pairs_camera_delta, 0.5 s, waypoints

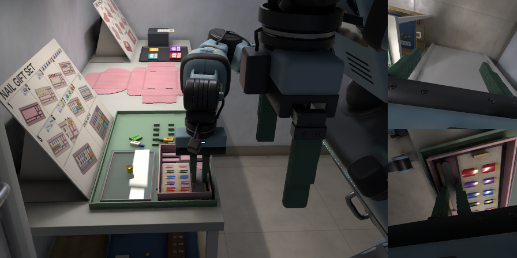R 12 112 875, -2 89 46, -100 1 -7, 14. L 88 30 384, -2 89 46, 5 46 -88, 110. Base. Camera 536, 2 -89 -46

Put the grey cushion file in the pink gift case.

R: position x=+1 y=+3 z=-2 rotation rx=-0.1 ry=+0.0 rz=+0.0 grip=-4 | L: position x=+0 y=+0 z=+0 | base forward=+0 left=+0 turn_left=+0.0
